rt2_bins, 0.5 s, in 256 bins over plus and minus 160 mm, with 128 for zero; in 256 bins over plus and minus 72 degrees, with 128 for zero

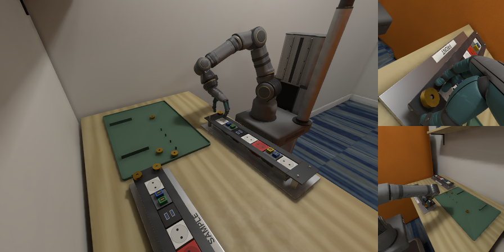R 392 16 64, 0 2 -100, -16 99 2, 45, tips 10 9 104, 17 66 105, 3 66 105. Base. Camera 854 552 453, -40 -73 -55, -86 50 -3

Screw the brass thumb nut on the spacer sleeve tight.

0 128 127 128 127 128 128 122 128 128 128 128 128 128 128 128 128 128 128 128
